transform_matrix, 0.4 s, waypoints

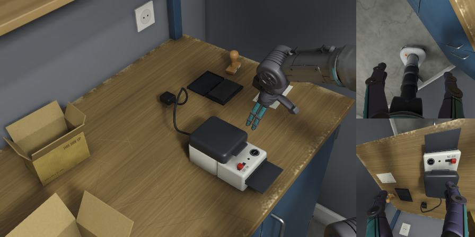R 268 -445 199, -4 -38 -93, 75 61 -27, 83, tips 0 -50 96, 8 50 96, -8 50 97. L 275 -19 187, 0 0 -100, 0 -100 0, 83, tips 0 50 96, 8 -49 97, -8 -49 97. Camera 482 213 794, -2 -74 -67, -100 8 -6
right matrix: -0.664 0.747 -0.035 0.268 0.701 0.605 -0.377 -0.445 -0.260 -0.275 -0.926 0.199; gripper: 0.083; thumb: 0.000 -0.050 0.096; index: 0.008 0.050 0.096; middle: -0.008 0.050 0.097
left matrix: 1.000 0.001 0.001 0.275 0.001 -1.000 0.000 -0.019 0.001 0.000 -1.000 0.187; gripper: 0.083; thumb: 0.000 0.050 0.096; index: 0.008 -0.049 0.097; middle: -0.008 -0.049 0.097

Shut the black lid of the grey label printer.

done
